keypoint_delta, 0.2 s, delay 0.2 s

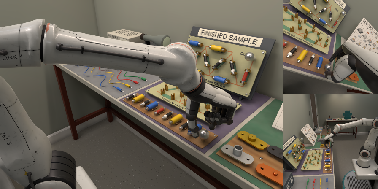R 175 445 552, 0 100 -1, 86 0 50, 28, tips 21 32 176, 22 101 178, 9 62 105, -14 57 94, -30 55 85. Base. Camera 483, -3 49 87, 100 5 0

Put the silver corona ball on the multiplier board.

R500517500503500502495500497t500500500i500500499m500500501r500500501l500500500
